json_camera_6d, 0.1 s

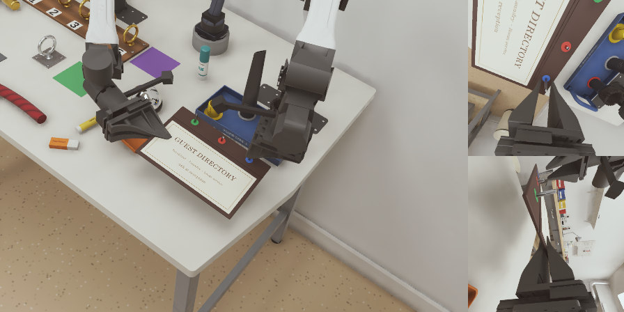R -138 -42 1043, 64 71 -30, 23 -55 -80, 4. L 34 -12 1028, -21 56 80, 29 -74 60, 20. Camera 884, 13 -64 -75
{"right": {"position": [-0.138, -0.042, 1.043], "rotation": [0.736, -0.441, 0.513, 0.230, -0.550, -0.803], "gripper": 0.004}, "left": {"position": [0.034, -0.012, 1.028], "rotation": [-0.934, -0.358, 0.002, 0.287, -0.744, 0.603], "gripper": 0.020}}

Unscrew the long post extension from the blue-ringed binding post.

{"right": {"position": [-0.138, -0.042, 1.043], "rotation": [0.737, -0.442, 0.512, 0.229, -0.550, -0.803], "gripper": 0.000}, "left": {"position": [0.038, -0.011, 1.031], "rotation": [-0.723, -0.641, 0.256, 0.657, -0.525, 0.541], "gripper": 0.020}}
